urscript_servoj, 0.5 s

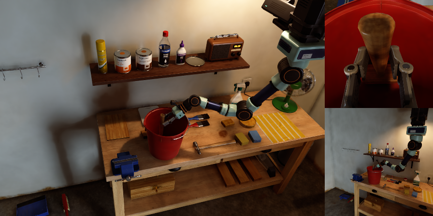R joints -66 21 78 32 -52 141, 171 619 264, -9 83 -56, 99 10 0, 32. Torso joints 534. Base. Camera -1025 970 1420, 74 -21 -64, -22 -97 5
servoj([-1.1503, 0.3699, 1.3690, 0.5561, -0.9080, 2.4631])
rq_move(171)
set_torso([0.534])
set_base([0.000, 0.000, 0.0000])

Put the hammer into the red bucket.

servoj([-1.1516, 0.3716, 1.3360, 0.5601, -0.8861, 2.4460])
rq_move(107)
set_base([0.000, 0.000, 0.0003])
